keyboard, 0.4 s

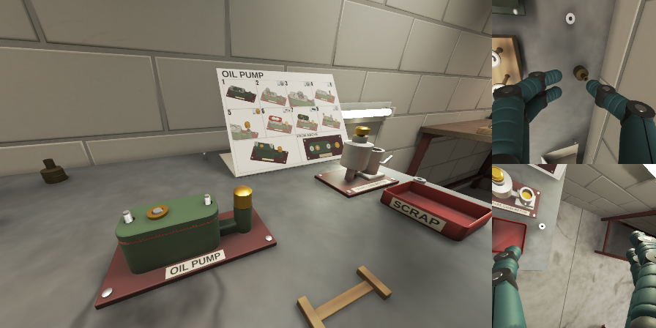R 403 -112 283, 19 82 53, 69 -50 53, 126, tips 0 -75 146, 12 74 147, -12 74 147. L -507 10 263, -8 95 31, -35 -32 88, 29, tips 0 24 145, 12 -22 146, -12 -23 147. Base. Camera 1021, 0 39 92, 100 0 0

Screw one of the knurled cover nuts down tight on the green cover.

L> a63 f63 w10 k13 l3
